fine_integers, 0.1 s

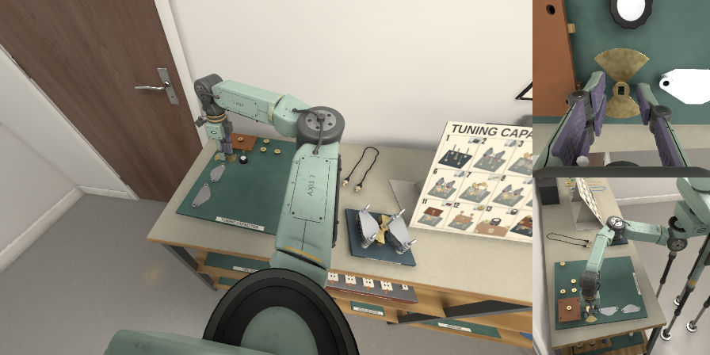R 758 260 35, 0 0 -100, -100 8 0, 34. Base. Camera 234 12 495, 67 10 -74, 15 -99 0
75802,25952,3487,21324,-23046,8,3405,0,0,0

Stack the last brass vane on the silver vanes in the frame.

75802,25952,2887,21336,-23055,-4,3410,-6,-6,0
